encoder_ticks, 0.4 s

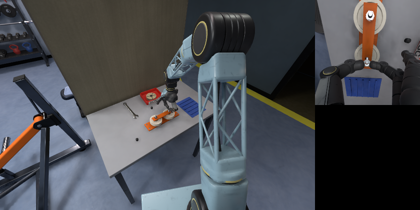R joints 5 32 7 106 -5 43 -21, 701 1 88, -1 0 -100, 90 43 -1, 11, tips 0 -20 158, 30 101 173, 0 15 160, -30 100 173. Torso joints 482. Camera 21 191 789, 72 -11 -69, -15 -99 0
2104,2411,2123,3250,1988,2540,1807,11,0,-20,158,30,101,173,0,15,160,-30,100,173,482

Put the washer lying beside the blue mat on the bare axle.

2104,2416,2122,3251,1988,2532,1808,0,0,-16,156,30,101,173,0,10,157,-30,100,173,482
